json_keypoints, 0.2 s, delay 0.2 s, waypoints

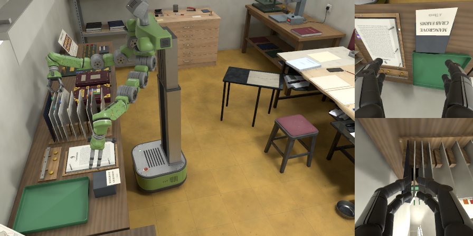R 690 -46 202, 7 71 -70, -99 10 0, 10, tips 19 -13 147, 18 13 146, -18 13 147, -18 -13 147. L 484 700 200, 28 -19 -94, 13 98 -16, 126, tips 18 74 147, 18 -74 147, -18 -74 147, -18 74 147. Base. Camera 402 1860 1208, -24 -77 -58, -95 31 -1
{"right": {"points": [681.2, -130.8, 286.8, 704.7, -47.5, 202.3, 675.0, -44.5, 202.3], "thumb": [18.6, -13.0, 146.5], "index": [18.4, 12.9, 146.4], "middle": [-18.4, 12.9, 146.7], "ring": [-18.4, -13.1, 146.7]}, "left": {"points": [450.9, 722.3, 313.2, 493.7, 771.4, 188.8, 475.1, 628.3, 211.7], "thumb": [18.4, 74.0, 146.6], "index": [18.4, -74.1, 146.5], "middle": [-18.4, -74.1, 146.5], "ring": [-18.4, 74.0, 146.6]}, "base": [0.0, 0.0, 0.000]}

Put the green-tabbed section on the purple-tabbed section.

{"right": {"points": [682.1, -112.0, 284.9, 705.3, -28.7, 200.4, 676.4, -25.8, 200.3], "thumb": [18.6, -12.6, 146.8], "index": [18.4, 12.2, 146.4], "middle": [-18.4, 12.5, 146.8], "ring": [-18.4, -13.1, 147.0]}, "left": {"points": [450.5, 721.5, 313.8, 493.2, 771.1, 189.5, 474.6, 627.9, 211.8], "ring": [-18.4, 74.1, 146.5]}, "base": [-0.2, 0.4, 0.000]}
